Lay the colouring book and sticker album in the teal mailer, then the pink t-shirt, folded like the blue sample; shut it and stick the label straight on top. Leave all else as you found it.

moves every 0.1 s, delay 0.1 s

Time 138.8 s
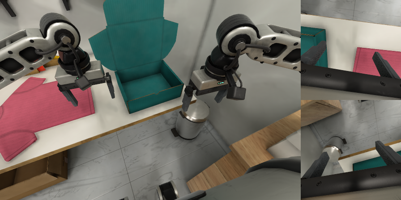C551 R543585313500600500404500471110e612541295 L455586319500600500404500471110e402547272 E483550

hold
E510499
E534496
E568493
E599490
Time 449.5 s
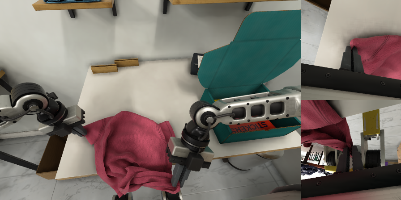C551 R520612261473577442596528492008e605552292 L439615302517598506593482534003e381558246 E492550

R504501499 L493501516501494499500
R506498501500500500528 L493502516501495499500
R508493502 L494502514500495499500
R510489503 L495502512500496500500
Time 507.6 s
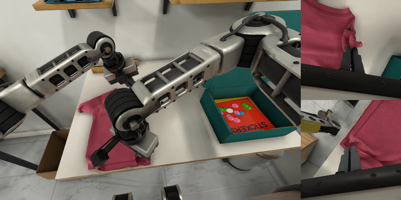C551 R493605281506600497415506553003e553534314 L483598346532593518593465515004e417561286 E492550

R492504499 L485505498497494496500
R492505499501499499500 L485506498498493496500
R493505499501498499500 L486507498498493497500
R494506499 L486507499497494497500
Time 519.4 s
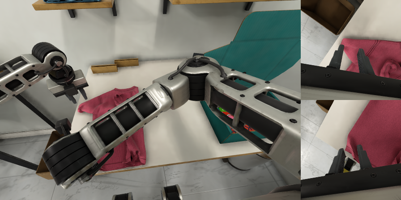C551 R454608277471593523562500579030e529551306 L428606335493599512586500552033e393557269 E492550

R499506502499500499497 L500505498500505500500
R499506502499500499500 L500506498500505500500
R498506502499499499500 L499507499500505500500
R499507502 L500508499500505500496
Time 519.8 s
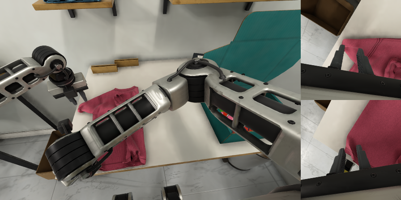C551 R454611278473594521562500579027e529553306 L428608335494599512589500545030e392558267 E492550

R499507501 L500509499500505500500
R499506501 L500509499500505500500
R499506501 L500511499500503500500
R499506502 L500512499
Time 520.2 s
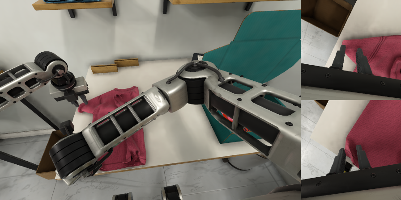C551 R453614278473594521561500579027e529554305 L428612334495599513592500538026e392559266 E492550

R499505501 L500510499
R499504501 L500508499
hold
R500501500
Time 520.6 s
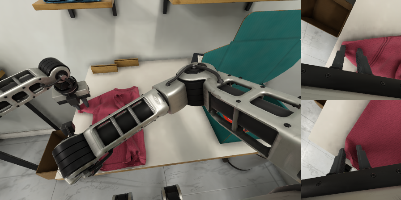C551 R453616279473594521561500579027e529555305 L428617334495599513592500538026e392561266 E492550

hold
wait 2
L500502501
R500501500 L500503501
R500502500 L500504500
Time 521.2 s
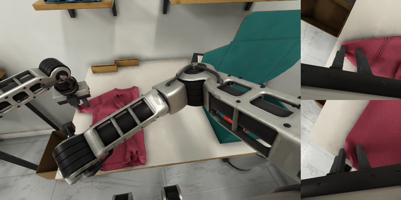C551 R453616279473594521561500579027e529555305 L428617334495599513592500538026e392561266 E492550

L500504500
L500503500
R499501501 L500503501
L500504501
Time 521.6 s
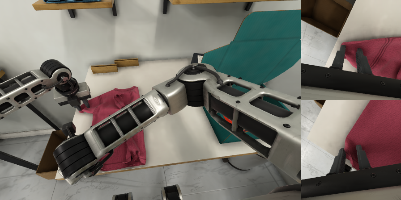C551 R453617279473594521561500579027e529555305 L428618334495599513592500538026e392561266 E492550

R500501500500500499494 L500505500500501500492
R500501500 L500505500
L499505499499500500503
R499501501
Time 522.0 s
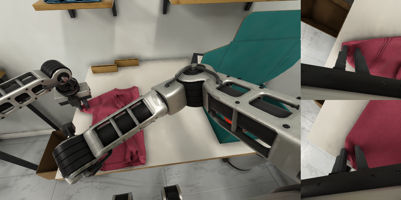C551 R453617279474594521561499579021e528555305 L428618335495599513593499537021e392561266 E492550

R499501501500500500495 L500505500499500501492
R500501501
R500501501500500500495 L499504499500499501497
R500502501 L500504499
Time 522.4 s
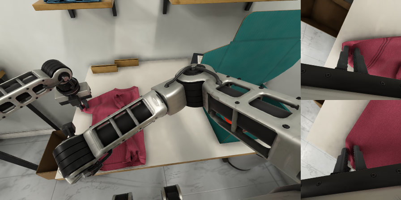C551 R453618279474594521561499579011e528555305 L428618335495599513593499537011e393561266 E492550

hold
R500501501 L499505499
R500501501500500500496 L499505499499500500496
R499502501 L500505499
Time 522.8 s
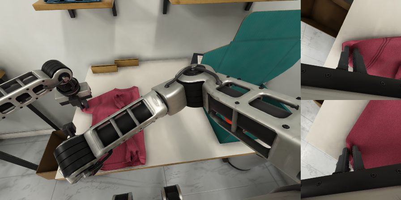C551 R453618280474594521561499579004e528556305 L428618335495599514593499538003e393562266 E492550

R499502501500500500495 L500505499499500501495
R500502501
hold
hold
hold
